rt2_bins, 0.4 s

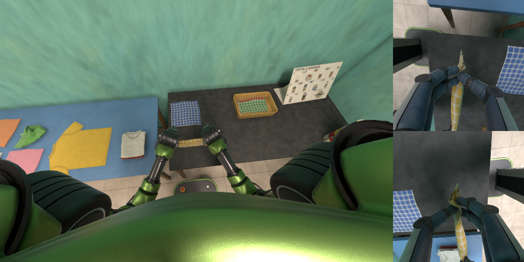R 398 -98 186, 0 0 -100, -100 1 0, 0, tips 0 -8 143, 12 4 145, -12 4 145. L 399 91 186, 0 0 -100, 100 -1 0, 0, tips 0 7 142, 12 -7 144, -12 -5 144. Base. Camera 93 -7 962, 43 -5 -90, -11 -99 0

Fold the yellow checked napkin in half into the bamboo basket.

0 128 128 128 128 128 128 255 128 128 128 128 128 128 128 128 128 128 128 129 128 128 128 255 128 128 128 128 128 128 128 128 128 128 128 128
